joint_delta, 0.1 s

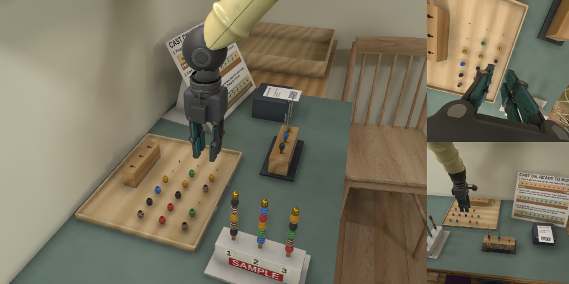R joints 140 -2 11 100 -9 -41 -78, 758 -108 950, 0 -1 -100, -100 -9 0, 26. Torso joints 602. Base. Camera 454 513 1443, 35 -75 -57, -91 -42 0

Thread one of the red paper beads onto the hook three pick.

R454465517445510500523500
